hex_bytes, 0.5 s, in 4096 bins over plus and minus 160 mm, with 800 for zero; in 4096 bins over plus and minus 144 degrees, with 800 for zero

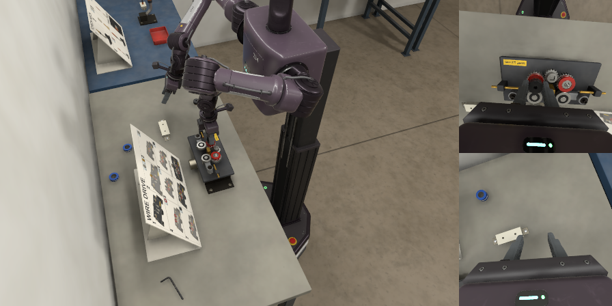R -295 1104 1231, -44 90 -4, -9 0 100, 51. L -81 1113 987, 1 100 0, 30 0 -95, 28. Base. Camera 1224, 0 77 63, 100 0 0

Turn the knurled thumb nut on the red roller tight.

8027FB8018008008008A77F98068068017FF8089B4800800800
